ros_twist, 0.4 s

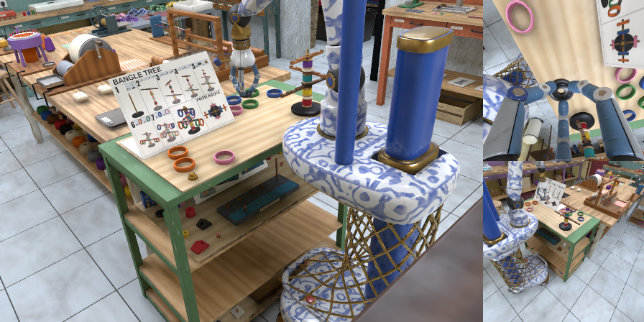R 412 102 1047, 1 1 -100, 65 -76 0, 28, tips 0 -22 146, 17 7 147, -23 13 147. Base. Camera -629 960 1560, 67 -53 -51, -65 -76 -7

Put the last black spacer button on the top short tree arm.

twist: {linear: {x: -0.005, y: -0.208, z: 0.122}, angular: {x: 0.00, y: 0.00, z: -0.07}}
gripper: {position: 0.013}
thumb: {thumb_x: 0.000, thumb_y: 0.000, thumb_z: 0.000}
index: {index_x: 0.000, index_y: 0.000, index_z: 0.000}
middle: {middle_x: 0.000, middle_y: 0.000, middle_z: 0.000}
cmd_vel: {linear: {x: 0.000, y: 0.000}, angular: {z: 0.000}}
